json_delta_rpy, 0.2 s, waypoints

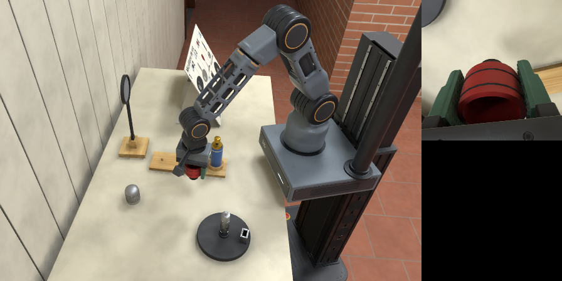R 464 89 971, 1 -1 -100, 91 -42 1, 54. Base. Camera 596 815 1753, -18 -73 -66, -98 21 4

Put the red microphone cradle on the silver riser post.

{"arm": {"position": {"x": -19.1, "y": 47.3, "z": 12.9}, "rotation": {"roll": 0.5, "pitch": 0.2, "yaw": 7.5}, "grip": 0.46}, "base": {"forward": 0.1, "left": 0.0, "turn_left": 0.0}}
